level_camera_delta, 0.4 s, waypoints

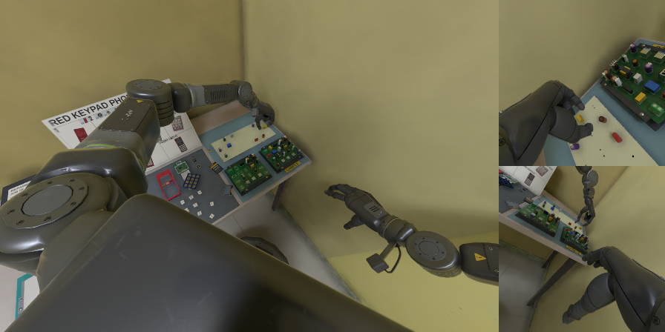R 278 519 166, -12 95 27, -37 -30 88, 96, tips 15 -12 123, 21 106 124, 4 106 125, -13 107 122, -28 104 102. L 67 561 575, 0 100 -1, -94 0 -35, 16, tips 16 -25 125, 15 -69 125, 7 -44 74, -10 -40 66, -21 -39 60. Base. Head 26 57. Camera 1424, 0 85 53, 100 0 0

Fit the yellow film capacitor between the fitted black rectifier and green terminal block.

R500500500 L509523538501472500499t501501500i500501500m500500500r500500500l500501500 B500500500
